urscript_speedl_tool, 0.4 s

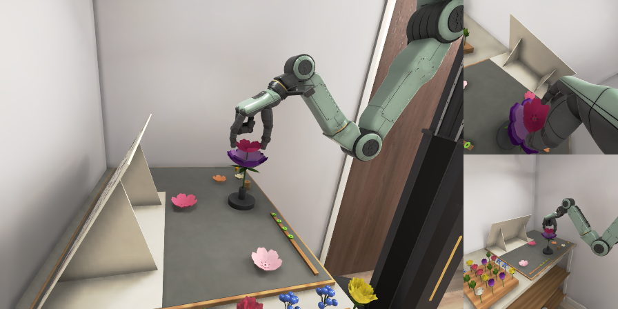R 66 172 658, -5 100 4, -97 -4 -26, 50, tips 20 8 149, 20 102 150, 8 52 82, -13 50 73. Base. Camera 391, 3 31 95, 100 -9 0

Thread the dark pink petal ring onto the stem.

speedl(in_tool([0.000, -0.001, 0.013, 0.00, 0.00, 0.00]), a=5)
rq_move(177)
set_thumb([0.000, 0.000, 0.000])
set_index([0.000, 0.000, 0.000])
set_middle([0.000, 0.000, 0.000])
set_ring([0.000, 0.000, 0.000])
set_base([0.000, 0.000, 0.000])
